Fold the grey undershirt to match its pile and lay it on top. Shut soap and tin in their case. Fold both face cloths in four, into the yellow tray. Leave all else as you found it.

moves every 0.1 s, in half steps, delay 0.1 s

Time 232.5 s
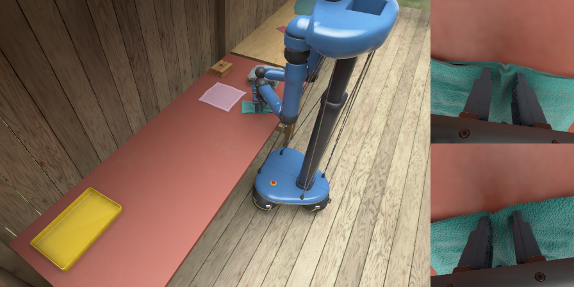C547 R567809644499599489600501495027e647752639 L565809621501599510400500505027e592751540

R498502501499500498494 L500506500500500500494
hold
R500504500
R500504500
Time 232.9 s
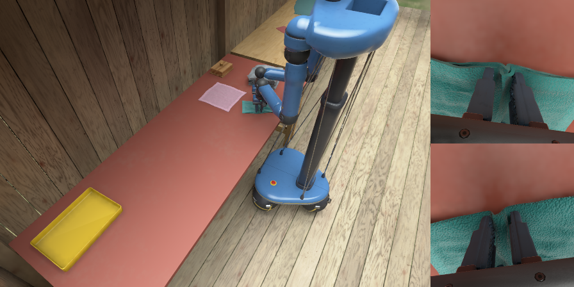C547 R567809644500599489600500495022e646752639 L565809621501599510400500505022e592751540

R500504500500500500494 L502504499500500500493
hold
L499506498
R500504500
R500504500500500500492 L500506500500500500493
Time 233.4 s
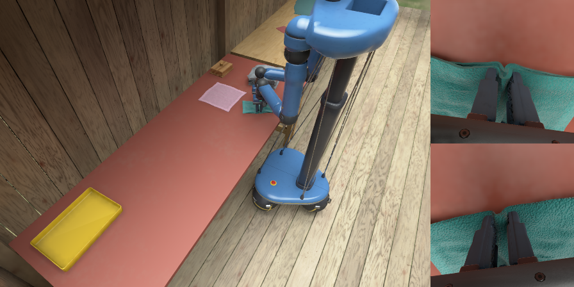C547 R567809644499599489600500495017e646752639 L565809621500599510400500505017e592751540

hold
hold
hold
R500506500500500500493 L499508498500500500494
L499506498
